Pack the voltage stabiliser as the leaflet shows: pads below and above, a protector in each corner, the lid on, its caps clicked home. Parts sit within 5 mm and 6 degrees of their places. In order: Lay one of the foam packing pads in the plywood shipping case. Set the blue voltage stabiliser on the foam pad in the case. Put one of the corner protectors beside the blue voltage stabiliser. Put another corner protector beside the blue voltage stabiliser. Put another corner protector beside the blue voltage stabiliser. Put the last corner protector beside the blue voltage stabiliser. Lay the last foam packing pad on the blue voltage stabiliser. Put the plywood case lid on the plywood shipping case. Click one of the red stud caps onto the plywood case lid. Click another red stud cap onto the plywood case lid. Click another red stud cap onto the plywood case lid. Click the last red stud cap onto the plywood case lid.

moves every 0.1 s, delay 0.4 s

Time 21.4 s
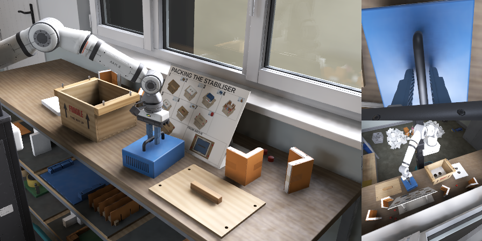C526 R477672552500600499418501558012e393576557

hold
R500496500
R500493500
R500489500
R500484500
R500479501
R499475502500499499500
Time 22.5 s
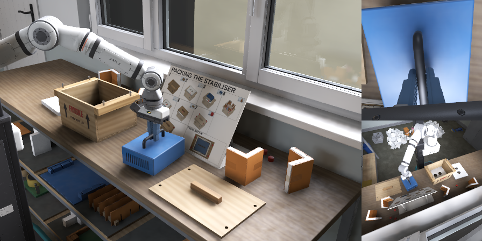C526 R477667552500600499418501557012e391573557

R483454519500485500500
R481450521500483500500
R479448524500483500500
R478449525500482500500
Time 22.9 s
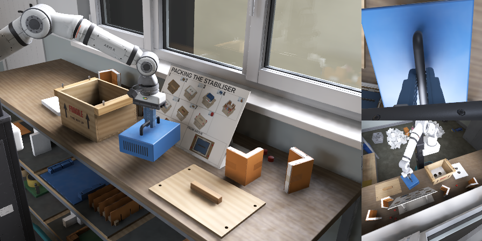C526 R473654557501600499410501544012e385562560

R477453526500482500500
R475457528500482500500
R472464531500482500500
R470470534500482500500
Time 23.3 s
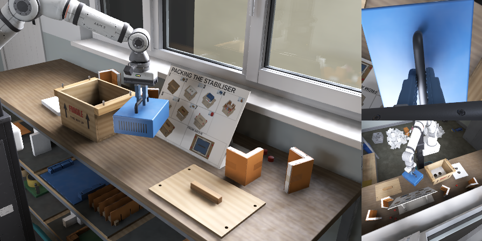C526 R464635567500600499402501520012e375549564

R467477537500481500500
R466482539500481500500
R464488540500482500500
R463492541500483500500
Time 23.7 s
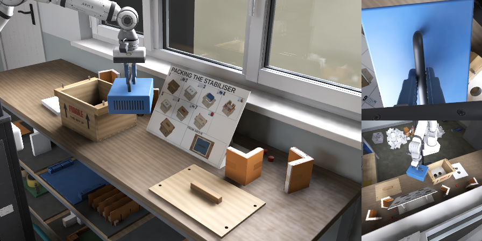C526 R453622580500600499400500492012e363539569

R463495542500483500500
R464495542500482500500
R465497540500482500500
R466499538500483500500
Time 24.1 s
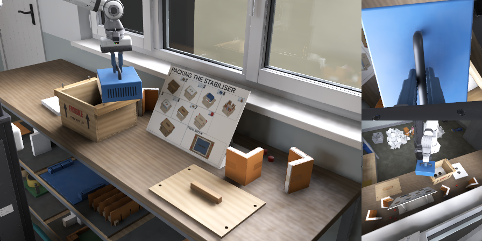C526 R438619597501600499406501465012e352532575

R469502534500485500500
R473503530500487500500
R479504524500489500500
R483504519500491500500
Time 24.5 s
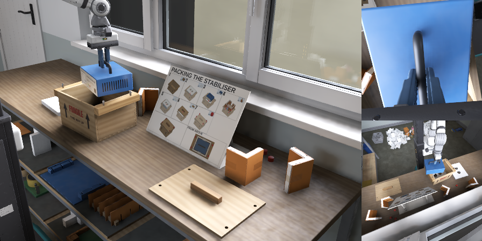C526 R423620614501600499419501441012e343528580

R488503513500493500500
R491501509500495500500
R495498504
hold
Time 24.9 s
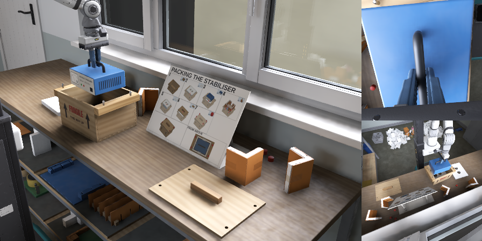C526 R413624625501600499430501428012e339527583

R499493499500500500500
hold
R500495500
R500501500
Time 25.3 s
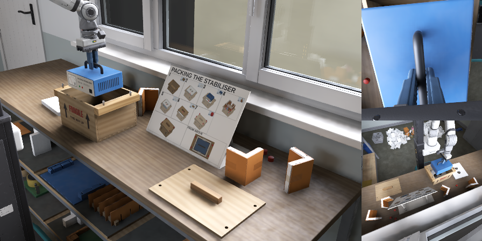C526 R411626627501600499434500425012e339527584

R500509500
R499517499
R499523500500500501500
R499529499
R499534499
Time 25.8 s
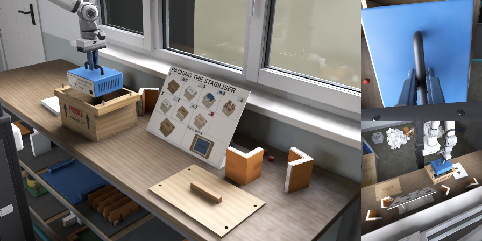C526 R411629627501600500434501425012e340528585

R499535499
R499532500
R499527500
R499521500
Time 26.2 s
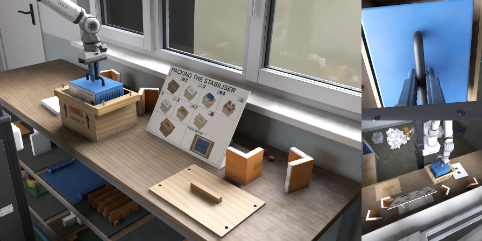C526 R411644627501600500434500425012e346532588

R499514499
R498509499
R499506499
R499503500
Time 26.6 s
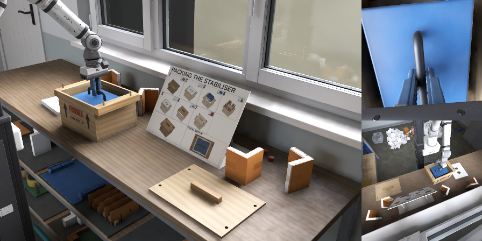C526 R411659627501600500434500425012e353537593

R500499500
hold
hold
R499501499500500500520
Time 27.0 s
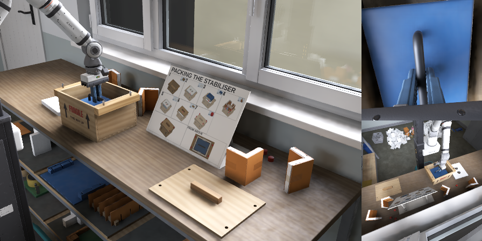C526 R411665627500600500434500425012e355540594

hold
hold
hold
R499500500
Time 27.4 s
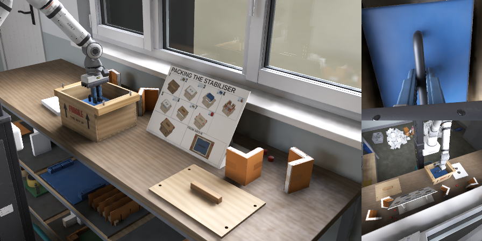C526 R411665627501600500434500425012e356540594

hold
hold
hold
R499489500
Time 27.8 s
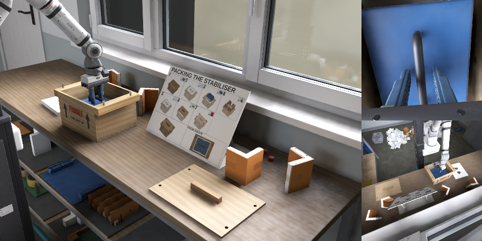C526 R411665627501600500434500425032e356540594

R500476500
R501461500
R503454502500502500514
R514465510500508500500
R526482518500515500500
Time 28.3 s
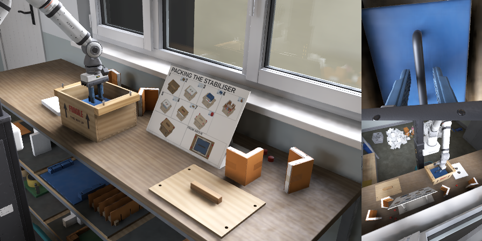C526 R411660627501600500434500425032e353538593

R533496522500519500500
R534499522500519500500
R533500522500519500500
R533501522500520500500
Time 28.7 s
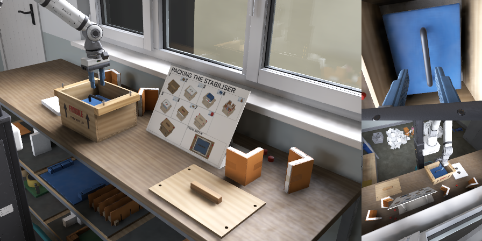C526 R417646631501600500426500433045e351536592

R533502522501520500500
R533503522501519499500
R533504522500519499500
R532504522500519500500
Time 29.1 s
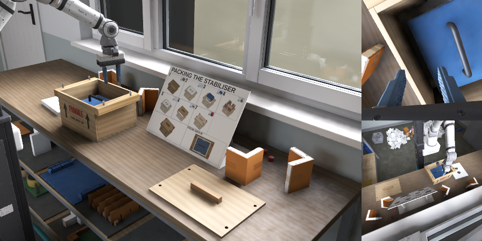C526 R431646641500600499410500457046e360545598

R531504520500518500500
R530505519500517499500
R523504515500514499500
R516503511501509499500
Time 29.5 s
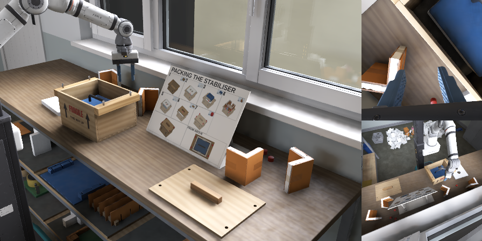C526 R444647650500600499401500485046e370558605

R508501505501505499500
hold
R500499500500500500500
hold
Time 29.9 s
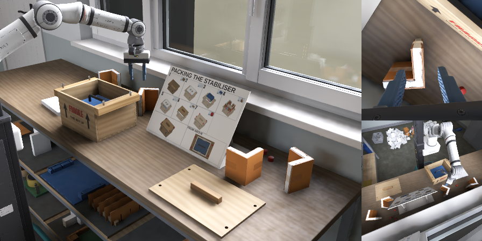C526 R454649657501600499400501505046e377571609

hold
R500508503
R500516505
R501523507
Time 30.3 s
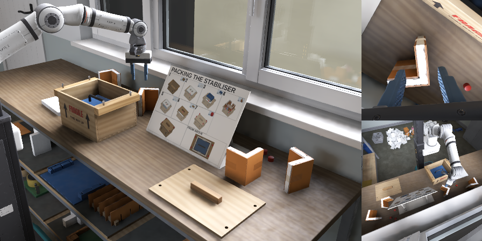C526 R455649657501600500400501507046e378572609

R501525507
R500524505
R499522502
R500518500
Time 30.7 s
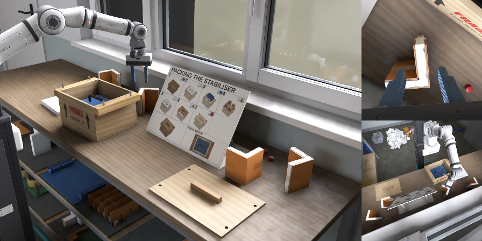C526 R455655659501600500400501507046e379576611

R500515500
R500509500
hold
hold
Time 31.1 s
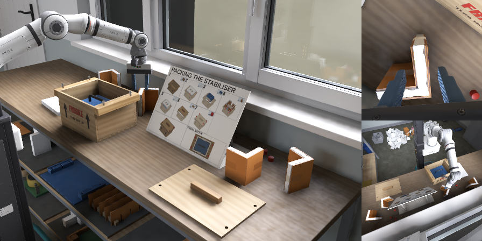C526 R455664660501600500400501506046e380580612

R500499500500500500460
R500500500500500500460
R500500500500500500460
R500500500500500500460
hold
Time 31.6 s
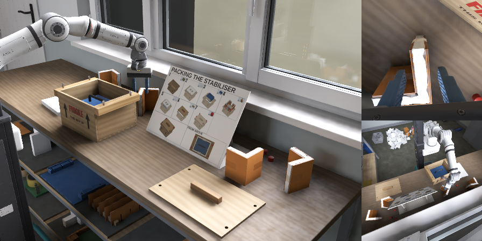C526 R455667660501600500400501506046e380581613

hold
hold
hold
hold
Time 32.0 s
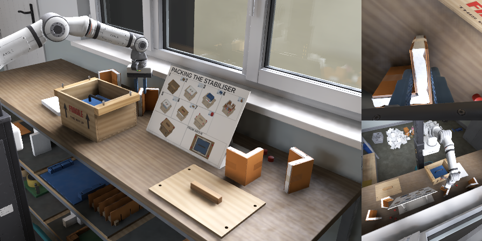C526 R455667660501600500400501506023e380581613

hold
R499488500
R498475500500501500500
R492461499500505500500
R486454498500508500500
R482449498500510500500
R480448497500511501500
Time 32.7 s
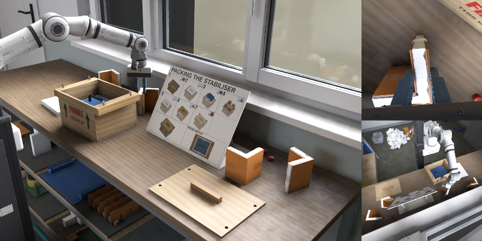C526 R455663660501600500400501507023e379579612

R479448497500512501500
R478448497500512501500
R474450497499513500500
R469456496499513500500
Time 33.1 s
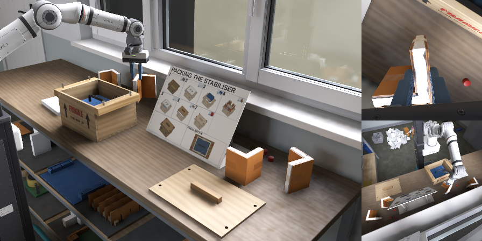C526 R449644659501600500402501519023e372564609

R460466495500513500500
R453478493500513501500
R448493492500513501500
R447505493500512501500
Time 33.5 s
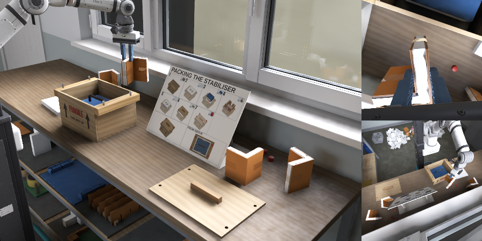C526 R439622658501600500407501537023e362550605

R448512494500511500500
R452514494500510500500
R463513495500508501500
R476509497500506501500
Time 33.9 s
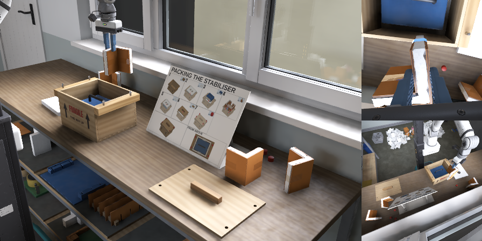C526 R419616655501600500416501554023e346535598

R488505499
hold
hold
hold
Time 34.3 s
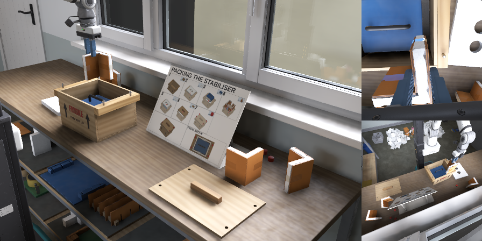C526 R401621652501600500424501565023e336529594

hold
R501510501
R501521501500501500500
R501530501501501500500
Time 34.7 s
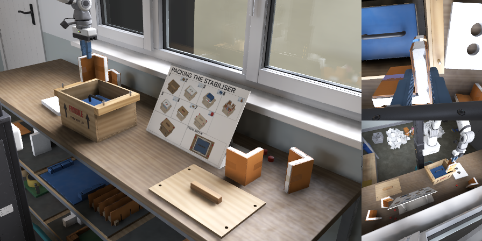C526 R399622652500600500425500566023e336529593

R501531502502500499500
R500526502
R500519503501500500500
R499514503502500500500
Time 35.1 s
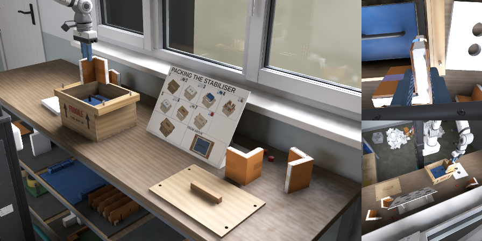C526 R399628652500600500425500567023e338531596

R500513503
R500513502
R501514502
R501515501500500500500
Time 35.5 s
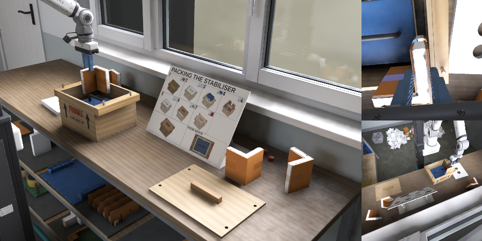C526 R399638653501600502425499566023e341533598

R501517501499500500500
R500518501
R500516501499500499500
R500510500
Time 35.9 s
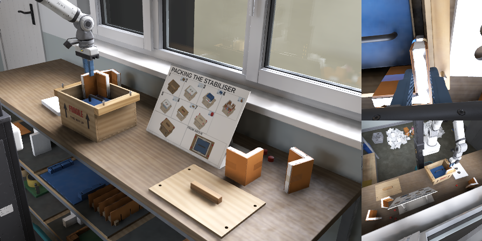C526 R399644654500600502425499567023e343535600

hold
hold
hold
R500499500500500500510
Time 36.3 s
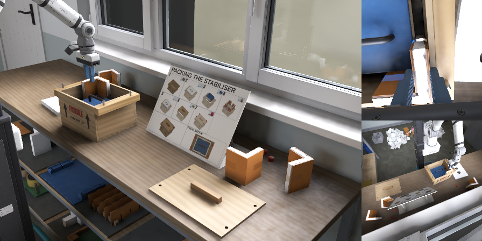C526 R399651654501600500425500567023e345537603

hold
R500500500
hold
hold
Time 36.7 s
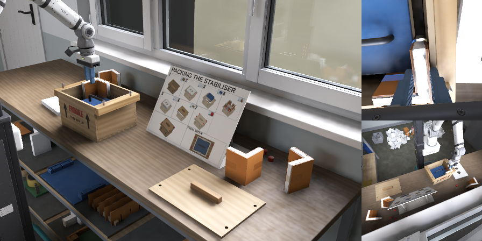C526 R399652654501600500425500567026e345537603

hold
R500489501
R500479503500500500513
R499470514501501499500
R498469527502503498500
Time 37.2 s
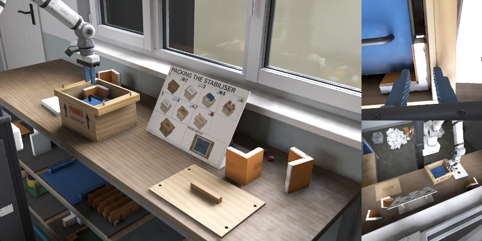C526 R399652654501600501425500567033e345537603

R498478542503504496500
R498490549504505496500
R498500553504505496500
R498505553504505496500
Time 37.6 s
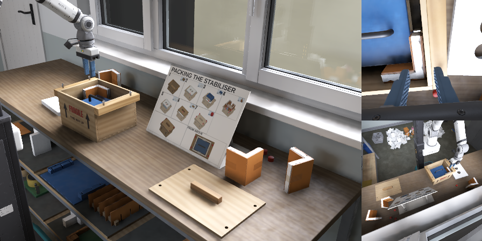C526 R399640660502600502427500568043e341535602

R497508553504505495500
R497510552505505495500
R497512552504505496500
R498512552504505496500
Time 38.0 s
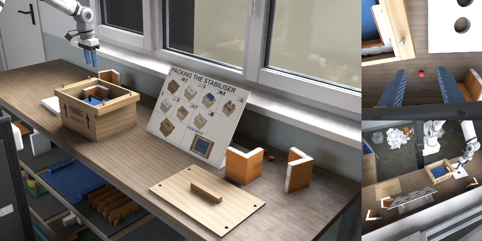C526 R398639682509599507432501573046e341540612

R498512552504505495500
R498511551504504495500
R498510549504504495500
R498510546504504496500
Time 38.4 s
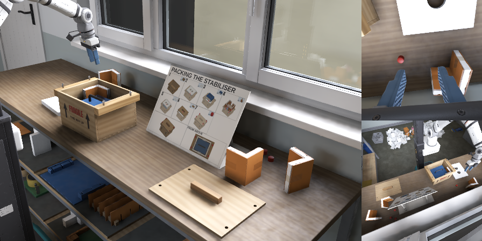C526 R396643704515598511438501578046e341551625

R499507535503503497500
R499505524502502498500
R500502512501501498500
hold
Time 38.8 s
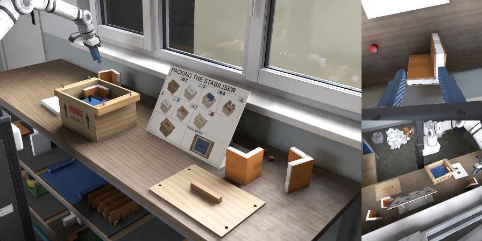C526 R395648725523596515443501582046e341564637

hold
hold
R505507503
R510514506
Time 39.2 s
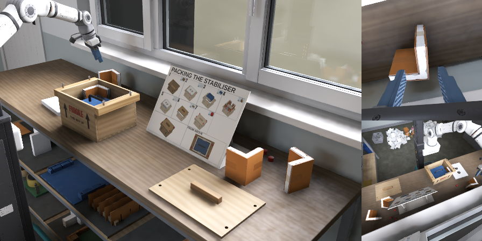C526 R394649731525595516445501583046e340570641

R514522508
R515524509
R511525507
R506523504
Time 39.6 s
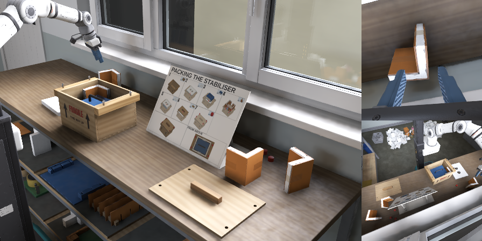C526 R396652733525595516445501583046e342574643

R502519501
R500515500
R500509500
hold
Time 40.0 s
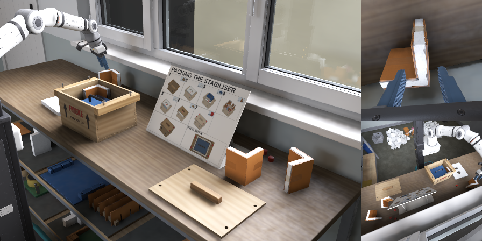C526 R401662736525595516445501583046e345584646

R500500499
R500500499500501500460
R500500500500501500460
R500500500500500500460
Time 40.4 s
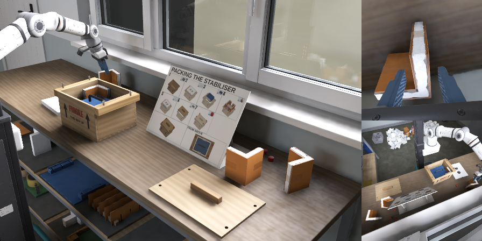C526 R401666736525595516445501583046e345586647

R500500500500500500463
R500499500
hold
hold
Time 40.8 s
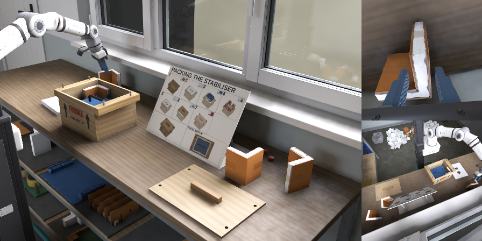C526 R401666736525595516445501584028e345586647

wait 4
R500489499500499500500
R499478497500498500500
R498466488500493500500
R497461479500487500500
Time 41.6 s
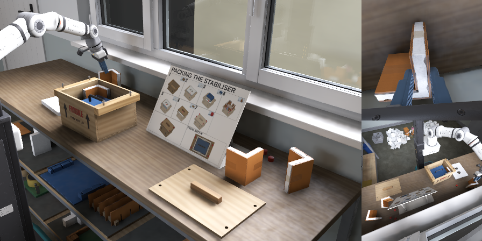C526 R401666736525595516445501584023e345586647

R496458473500483500500
R495458471500482501500
R495458471500481501500
R496459470499481500500
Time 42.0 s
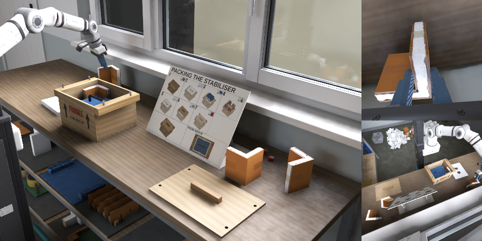C526 R400656732524595518439501579023e344573641

R495460470499482500500
R495462469499482500500
R495465467500481500500
R495469465500481500500
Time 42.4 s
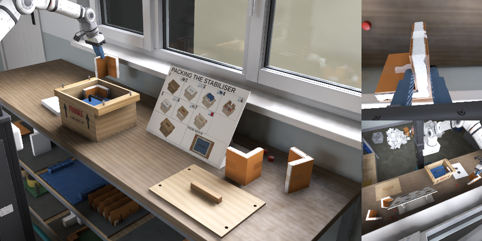C526 R399638720518595524420500560023e342554628

R494475462499481501500
R493480460499481501500
R493485457500482500500
R493490454500482500500
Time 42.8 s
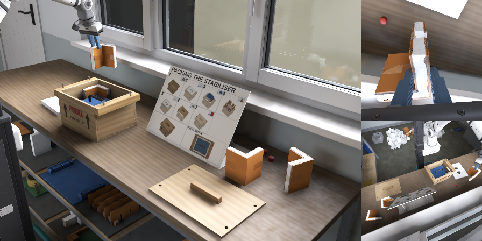C526 R397623706512595528407501536023e339541615

R493494452499481500500
R493498451499481500500
R493500449499481500500
R493500448499481500500
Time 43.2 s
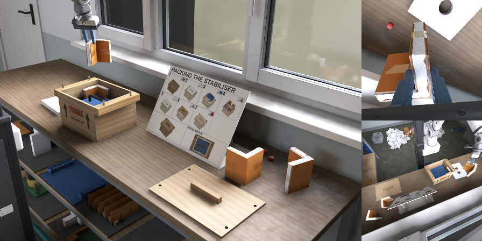C526 R394615688504595530400501509023e335532601

R493500449500481500500
R492500449500482501500
R492500449499482500500
R493500449499481500500
